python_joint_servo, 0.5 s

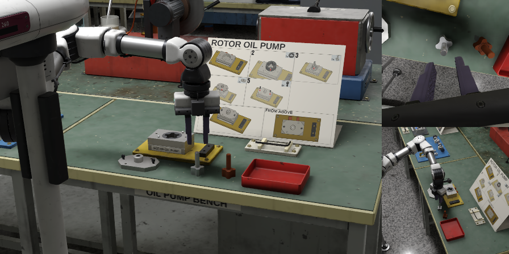R joints -29 102 87 116 78 88 62, 620 -216 952, -1 0 -100, 52 -85 0, 30. Torso joints 626. Base. Camera -720 -910 1552, 83 44 -35, 46 -89 -2
arm.servo_j([-0.509, 1.780, 1.516, 2.018, 1.354, 1.531, 1.086])
arm.gripper.move(0.030)
torso.move(0.626)
base.move(0.000, 0.000, 0.000)

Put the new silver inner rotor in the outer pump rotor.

arm.servo_j([-0.513, 1.741, 1.580, 2.021, 1.415, 1.493, 1.096])
